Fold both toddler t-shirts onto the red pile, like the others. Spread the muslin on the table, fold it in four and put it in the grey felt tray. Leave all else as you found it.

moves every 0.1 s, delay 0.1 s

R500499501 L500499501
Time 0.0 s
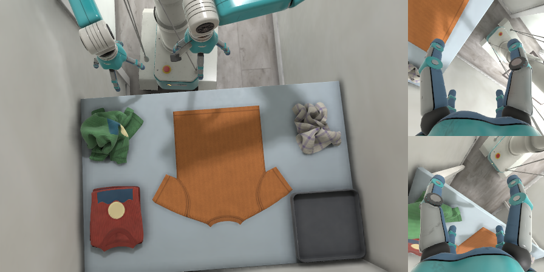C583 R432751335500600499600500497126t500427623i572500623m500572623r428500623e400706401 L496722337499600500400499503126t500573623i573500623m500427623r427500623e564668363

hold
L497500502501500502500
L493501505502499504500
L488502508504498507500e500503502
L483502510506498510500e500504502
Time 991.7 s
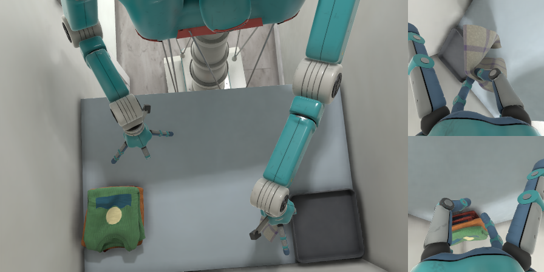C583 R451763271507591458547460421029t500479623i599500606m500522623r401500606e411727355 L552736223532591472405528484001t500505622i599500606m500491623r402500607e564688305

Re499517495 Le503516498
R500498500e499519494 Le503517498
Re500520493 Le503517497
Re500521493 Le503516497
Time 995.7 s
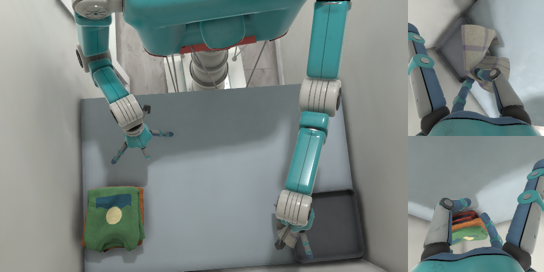C583 R451763270507591459547460421029t500479623i599500606m500522623r401500606e411751344 L567742219529593476406522472001t500505622i599500606m500491623r402500607e573705300

L511510500500498502500
L513507501500499502500
L514505501500500502500
L515504501500500502500
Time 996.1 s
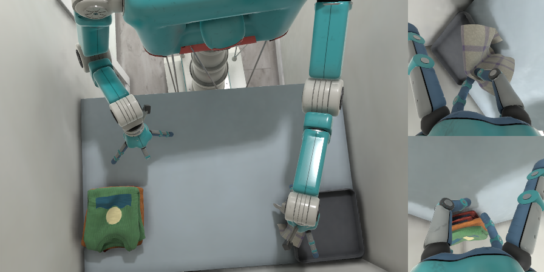C583 R451763270507591459547460421029t500479623i599500606m500522623r401500606e411751344 L572746218527594477406519470001t500505622i599500606m500491623r402500607e576707301

L515503501501500502500
L516502501
L516501502500501502500
L516502502
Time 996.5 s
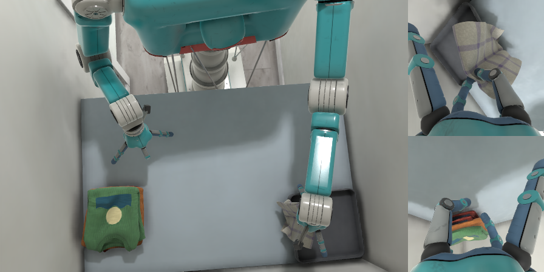C583 R451763270507591459547460421029t500479623i599500606m500522623r401500606e411751344 L579748219524594478406517471001t500505622i599500606m500491623r402500607e580708302

L516503502500501502500
L515504502500501502500
L515503502500502502500
L515503502499502501500
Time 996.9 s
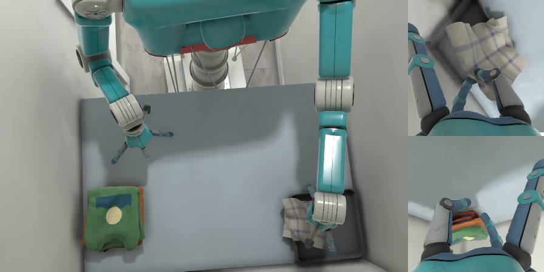C583 R451764270507591459547460421029t500479623i599500606m500522623r401500606e411751345 L585750219521595477405514472001t500505622i599500606m500491623r402500607e584710303

L515504502499502501500
L515504502500502502500
L515504502500502502500
L514504502500502501500
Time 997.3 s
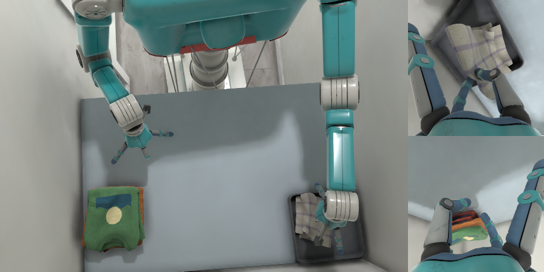C583 R451763270507591459547460421029t500479623i599500606m500522623r401500606e411751344 L592752220518595476404512475001t500505622i599500606m500491623r402500607e588712305

L512503502
L509502501499501501500
L506501501
L503500501500501500500
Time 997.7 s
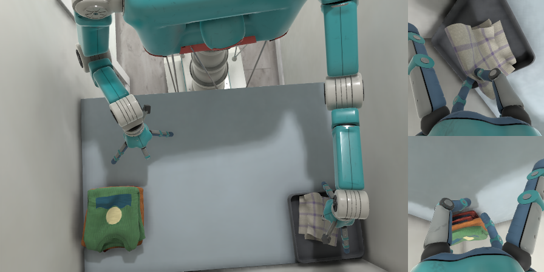C583 R451763270507591459547460421029t500479623i599500606m500522623r401500606e411751345 L597754220516595475403510477001t500505622i599500606m500491623r402500607e591713306

L501499501
L500498501500500500500
hold
hold
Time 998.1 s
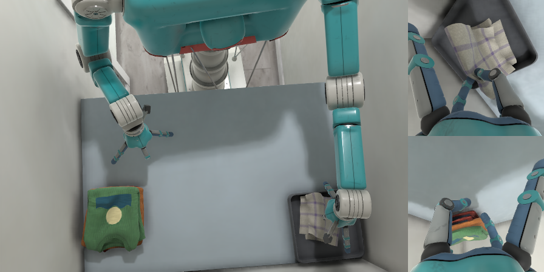C583 R451763270507591459547460421029t500479623i599500606m500522623r401500606e411751344 L597754220516595475403510478001t500505622i599500606m500491623r402500607e591713306

L499497500
L497495500500499499500
L495493499499497498500
L494492498499497498500
L493490496499497498500
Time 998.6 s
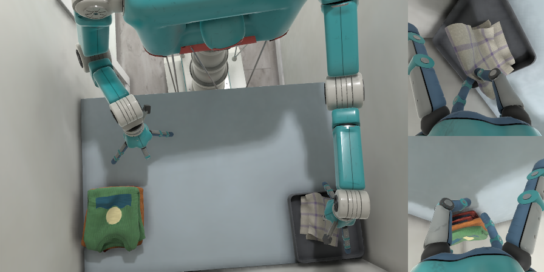C583 R451763270507591459547460421029t500479623i599500606m500522623r401500606e411751344 L596753220518595475404512475001t500505622i599500606m500491623r402500607e589712305

L494490495499496498500
L495491494499496498500
L497492493498497498500
L498492491498498498500
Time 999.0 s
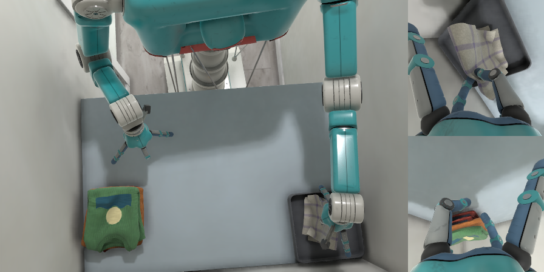C583 R451763270507591459547460421029t500479623i599500606m500522623r401500606e411751345 L594749217522594475406514470001t500505622i599500606m500491623r402500607e587708302

L499493490498498499500
L500495492498499500500
L502499497498501500500
L505502500499502501500
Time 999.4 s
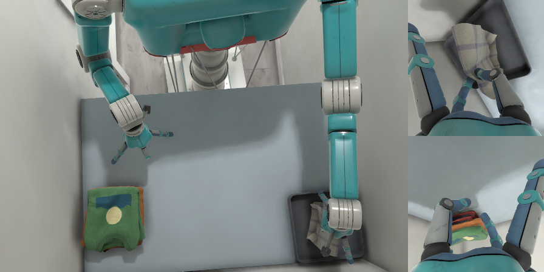C583 R451764270507591459547460421029t500479623i599500606m500522623r401500606e411751345 L594748213524593472406514468001t500505622i599500606m500491623r402500607e585704300

L508504501499502501500
L510506501499502501500
L512508502500503501500
L512508502500503501500
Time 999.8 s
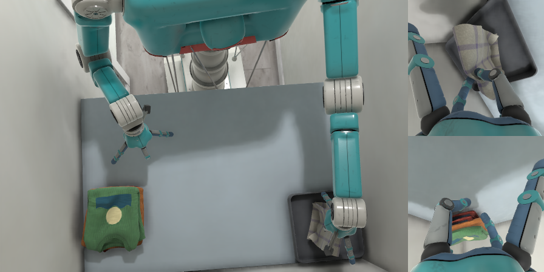C583 R451764270507591459547460421029t500479623i599500606m500522623r401500606e411751345 L597750213522593470405513471001t500505622i599500606m500491623r402500607e588706301

L510508502499502502500
L509507502499502502500
L508506501500503501500
L508507501500503500500
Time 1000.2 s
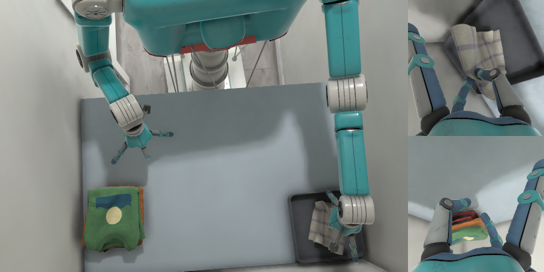C583 R451763270507591459547460421029t500479623i599500606m500522623r401500606e411751345 L602754214518593469404510474001t500505622i599500606m500491623r402500607e590707303

L507507502499502501500
L507508503499502501500
L507507502500503501500
L506507502500503501500
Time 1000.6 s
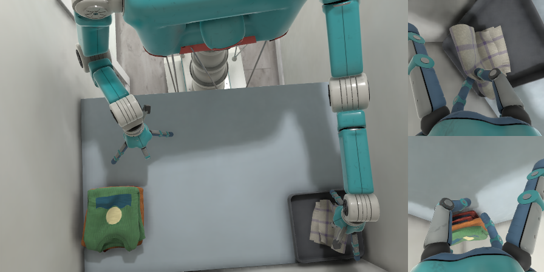C583 R451763270507591459547460421029t500479623i599500606m500522623r401500606e411751345 L605758214516593468403509478001t500505622i599500606m500491623r402500607e592709304

L505506501
L504504502499501501500
L503501501
L502501501500501500500
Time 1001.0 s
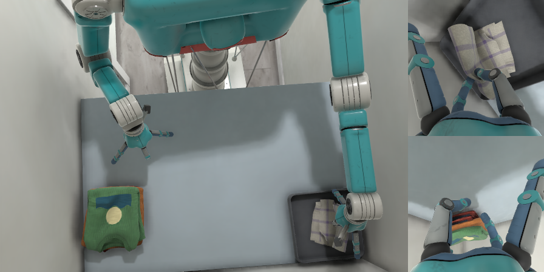C583 R451763270507591459547460421029t500479623i599500606m500522623r401500606e411751345 L607761214514593467402508480001t500505622i599500606m500491623r402500607e593709304

hold
hold
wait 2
L498496501500499500500
L495492501500499499500
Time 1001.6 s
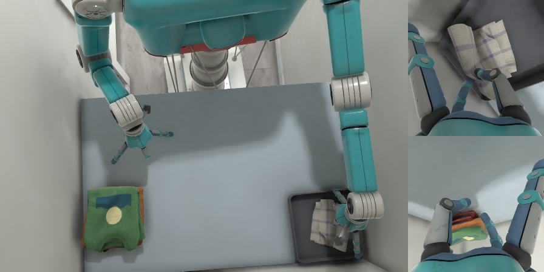C583 R451763270507591459547460421029t500479623i599500606m500522623r401500606e411751345 L607761214514593467402508481001t500505622i599500606m500491623r402500607e593709304

L492488501500498498500
L490485501500497498500
L488483502501497498500
L486482502501497498500e498497498
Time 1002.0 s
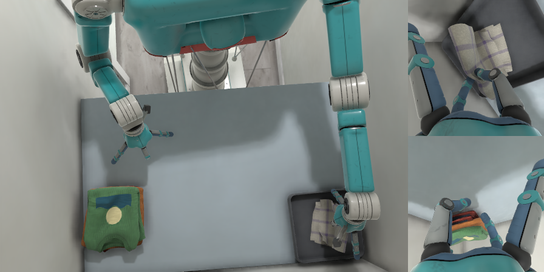C583 R451763270507591459547460421029t500479623i599500606m500522623r401500606e411751344 L604756215517593468403510477001t500505622i599500606m500491623r402500607e591710304

L485481501501497498500
L486480501501497498500
L485480501500497498500
L485479501500497498500
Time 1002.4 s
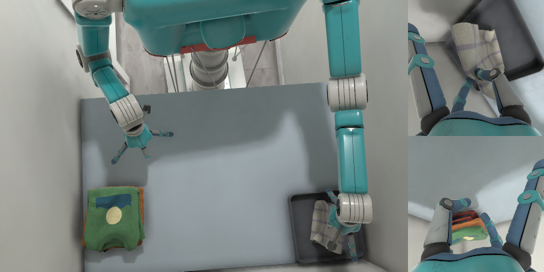C583 R451763270507591459547460421029t500479623i599500606m500522623r401500606e411751345 L598748215522593470405514473001t500505622i599500606m500491623r402500607e589708303

L485479501501497497500
L485479501501497497500
L484482501500496498500
L484484501500497498500
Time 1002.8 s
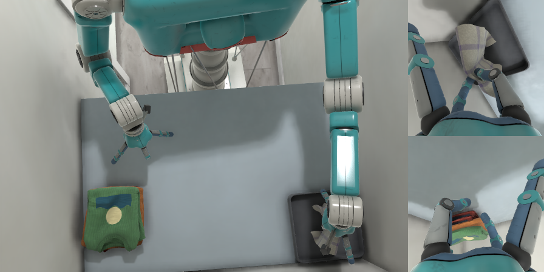C583 R451764270507591459547460421029t500479623i599500606m500522623r401500606e411751345 L591740215526592472407517469001t500505622i599500606m500491623r402500607e585705301

L483488501501497498500
L481491501
L481494501500499498500
L481496501
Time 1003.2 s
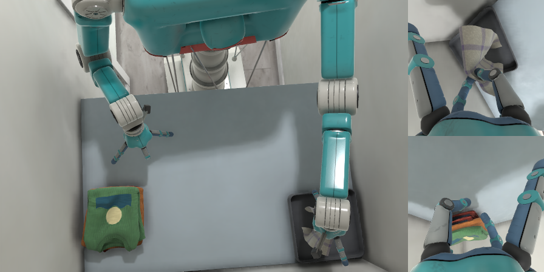C583 R451764270507591459547460421029t500479623i599500606m500522623r401500606e411751345 L584736215529592474408520466001t500505622i599500606m500491623r402500607e582702299

L480496500500499499500
L479496500
L478497500501500499500
L477497500
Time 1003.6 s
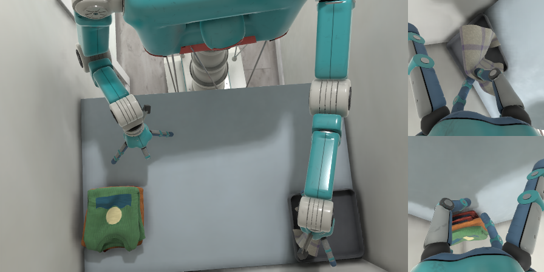C583 R451764270507591459547460421029t500479623i599500606m500522623r401500606e411751345 L575735215531591474409521465001t500505622i599500606m500491623r402500607e574700298

L476497500500500499500
L476497500500499498500
L478498500
L480498500
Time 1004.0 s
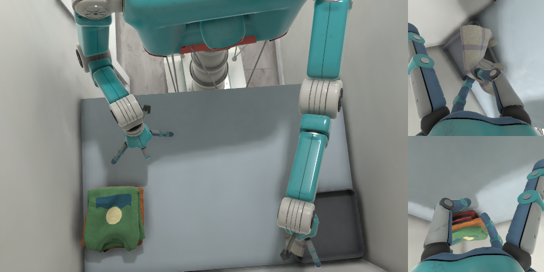C583 R451763270507591459547460421029t500479623i599500606m500522623r401500606e411751345 L564735215534591475410524464001t500505622i599500606m500491623r402500607e566695297

L485498500
L490498500
L494498501500500499500
L498498501
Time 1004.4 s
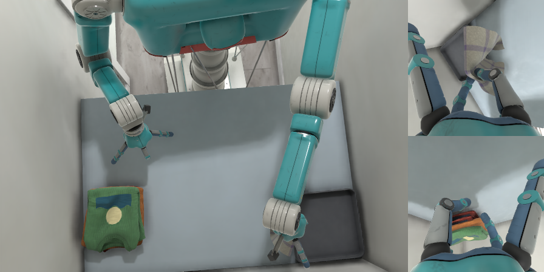C583 R451763270507591459547460421029t500479623i599500606m500522623r401500606e411751345 L559735215534591476410524464001t500505622i599500606m500491623r402500607e562693296

hold
hold
hold
hold
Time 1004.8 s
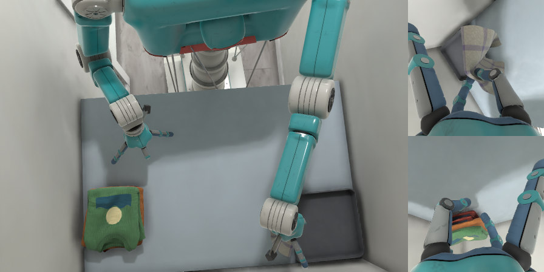C583 R451763270507591459547460421029t500479623i599500606m500522623r401500606e411751345 L558734215535591476410525464001t500505622i599500606m500491623r402500607e562693296

hold
hold
hold
hold
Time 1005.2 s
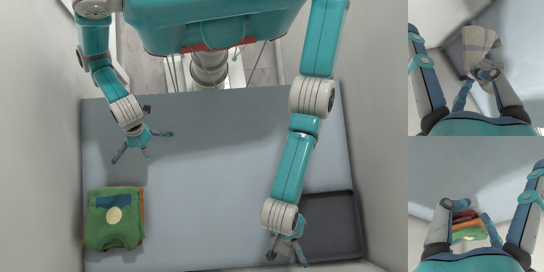C583 R451763270507591459547460421029t500479623i599500606m500522623r401500606e411751345 L559735215535591476410525464001t500505622i599500606m500491623r402500607e562693296

hold
hold
hold
hold
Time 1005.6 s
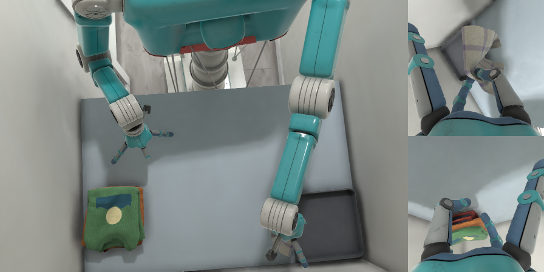C583 R451763270507591459547460421029t500479623i599500606m500522623r401500606e411751345 L559735215535591476410525464001t500505622i599500606m500491623r402500607e562693296

hold
hold
hold
hold
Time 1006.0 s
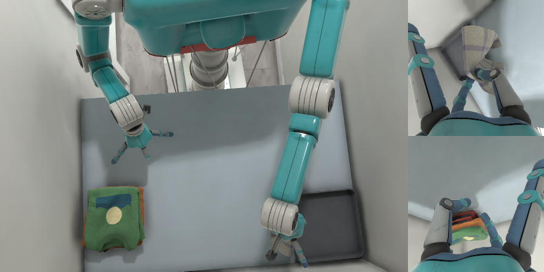C583 R451763270507591459547460421029t500479623i599500606m500522623r401500606e411751345 L559735215535591476410525464001t500505622i599500606m500491623r402500607e562693296

hold
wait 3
L501500500
L503502499
L506505499500499501500
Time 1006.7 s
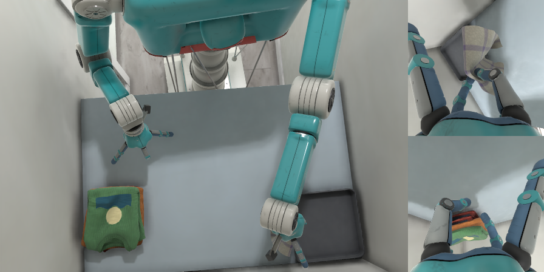C583 R451763270507591459547460421029t500479623i599500606m500522623r401500606e411751345 L559735215535591476410525464001t500505622i599500606m500491623r402500607e562692296

L509507499
L511509498
L511509498499499501500
L511510499
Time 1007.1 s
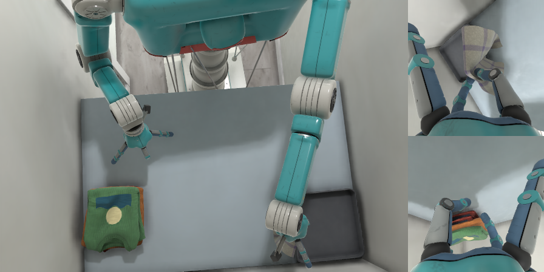C583 R451763270507591459547460421029t500479623i599500606m500522623r401500606e411751345 L562738214534591476410524464001t500505622i599500606m500491623r402500607e564692296

L511511500499500502500
L512510500
L512510500499500502500
L512508501500500503500
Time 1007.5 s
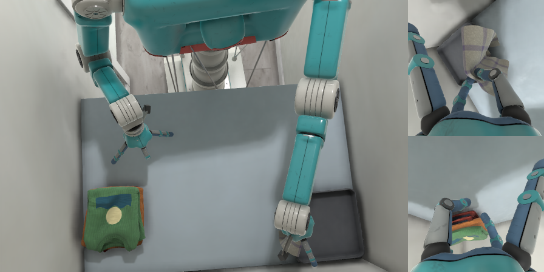C583 R451763270507591459547460421029t500479623i599500606m500522623r401500606e411751345 L568744213532591475410521463001t500505622i599500606m500491623r402500607e568697297

L513506501500500503500
L514504501499501502500
L515504501499501502500
L516503502
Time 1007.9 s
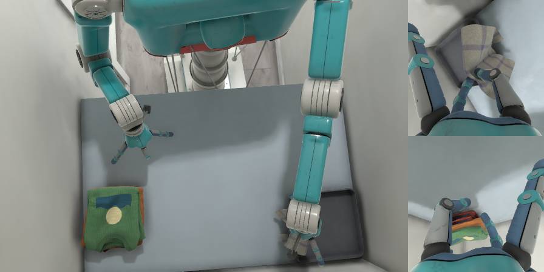C583 R451764270507591459547460421029t500479623i599500606m500522623r401500606e411751345 L574747213528592474409517463001t500505622i599500606m500491623r402500607e573701298

L516503502500501502500
L515503502500501502500
L516503502500501502500
L516503502
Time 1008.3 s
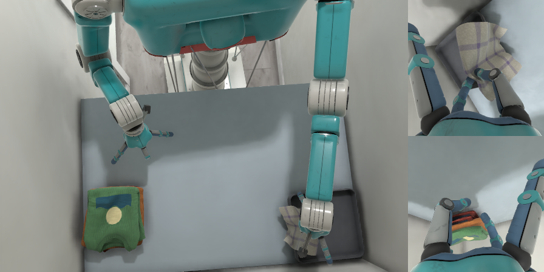C583 R451763270507591459547460421029t500479623i599500606m500522623r401500606e411751345 L581749213525593474408515464001t500505622i599500606m500491623r402500607e578704299

L516504502500502501500
L515504502499502501500
L514504502499502501500
L515504502500502501500
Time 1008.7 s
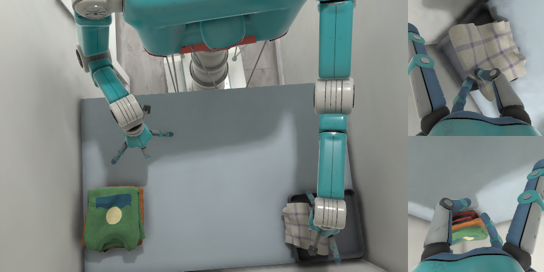C583 R451763270507591459547460421029t500479623i599500606m500522623r401500606e411751345 L587751214523593472407513466001t500505622i599500606m500491623r402500607e582707301

L515504502500502501500
L514505503
L512504503500501501500
L509502502
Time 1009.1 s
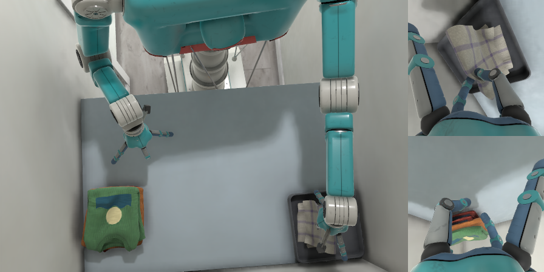C583 R451763270507591459547460421029t500479623i599500606m500522623r401500606e411751345 L594754215521594472406512469001t500505622i599500606m500491623r402500607e586708302

L505501501499501500500
L503500501
hold
hold
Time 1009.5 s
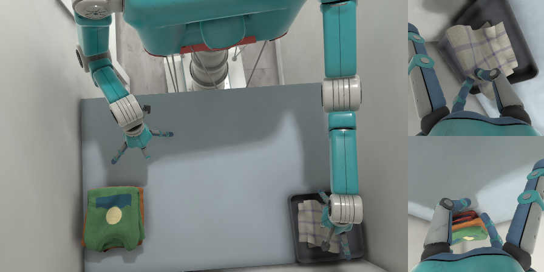C583 R451763270507591459547460421029t500479623i599500606m500522623r401500606e411751345 L596755215520593471405511470001t500505622i599500606m500491623r402500607e587709303

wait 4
L501499501500501500500
L503500501
L506502502500501501500
L507503502500502501500
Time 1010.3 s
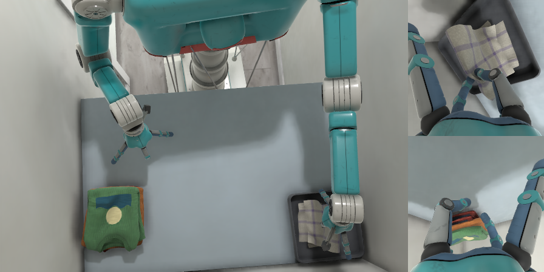C583 R451763270507591459547460421029t500479623i599500606m500522623r401500606e411751345 L597755215520594471405511471001t500505622i599500606m500491623r402500607e588709303

L509504502500503501500
L509504502500503501500
L509505502500503501500
L509505502500503500500
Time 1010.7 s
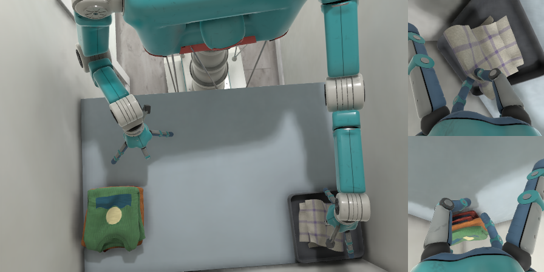C583 R451763270507591459547460421029t500479623i599500606m500522623r401500606e411751345 L600757215518594470404510474001t500505622i599500606m500491623r402500607e590710304

L508506502500503500500
L508506502500503501500
L507506502500502501500
L506506502500502501500
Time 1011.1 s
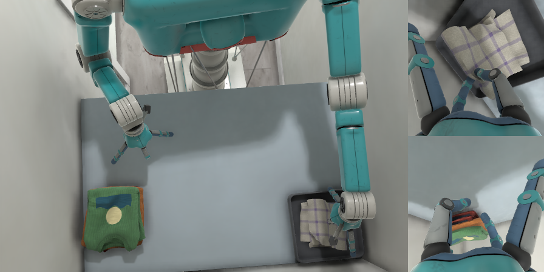C583 R451763270507591459547460421029t500479623i599500606m500522623r401500606e411751345 L604761216515594470403509479001t500505622i599500606m500491623r402500607e592711305

L504504502499502501500
L503502501
L502500501500501500500
hold
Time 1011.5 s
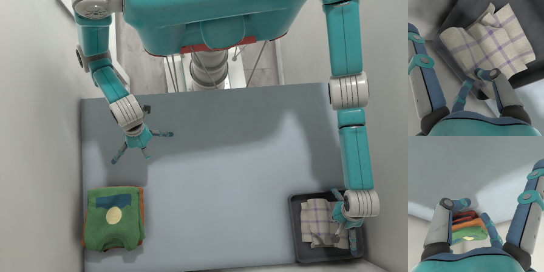C583 R451763271507591459547460421029t500479623i599500606m500522623r401500606e411751345 L606763216514594469402508481001t500505622i599500606m500491623r402500607e593711306

hold
hold
hold
L499498500
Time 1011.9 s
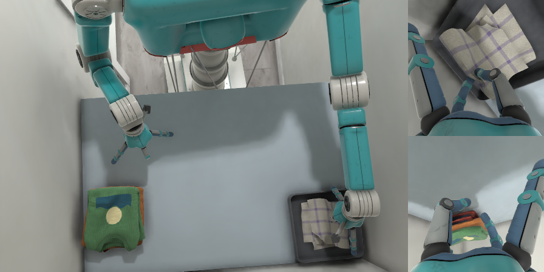C583 R451763270507591459547460421029t500479623i599500606m500522623r401500606e411751345 L606763216514594469402508481001t500505622i599500606m500491623r402500607e593711306

hold
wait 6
Lr507500505
Lr518500513
Lr519500513
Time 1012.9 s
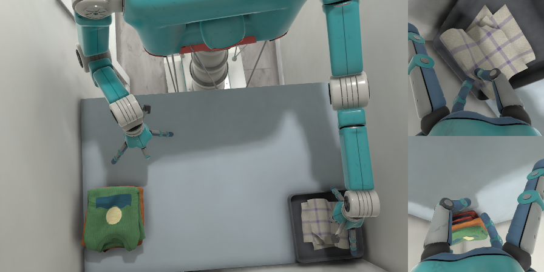C583 R451763270507591459547460421029t500479623i599500606m500522623r401500606e411751345 L606763216514594469402508481001t500505622i599500606m500491623r405500609e593711305

Lr516500510
Lr513500507
hold
hold
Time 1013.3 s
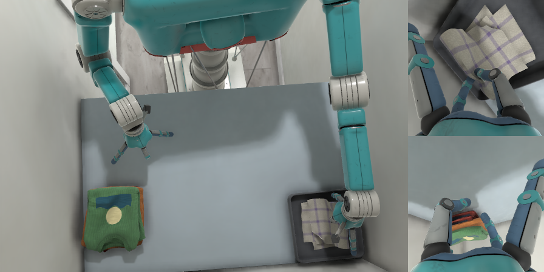C583 R451763270507591459547460421029t500479623i599500606m500522623r401500606e411751345 L606763216514594469402508481001t500505622i599500606m500491623r422500621e593711305

hold
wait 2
L501500501
L502501501
L503503501
